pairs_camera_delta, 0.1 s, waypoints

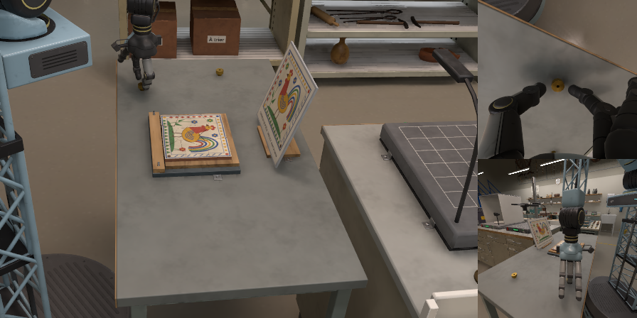R -326 -271 2011, -10 78 62, -47 -59 66, 42, tips 0 -34 176, 30 125 157, 0 31 178, -30 125 157. Base. Camera 1013, 7 -81 -58

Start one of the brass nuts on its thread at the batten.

position x=-2 y=+10 z=+9 rotation rx=+0.2 ry=+0.3 rz=+0.2 grip=+1 thumb thumb_x=+0 thumb_y=+0 thumb_z=+0 index index_x=+0 index_y=+0 index_z=+0 middle middle_x=+0 middle_y=+1 middle_z=+0 ring ring_x=+0 ring_y=-1 ring_z=+0 | base forward=+0 left=+0 turn_left=+0.0
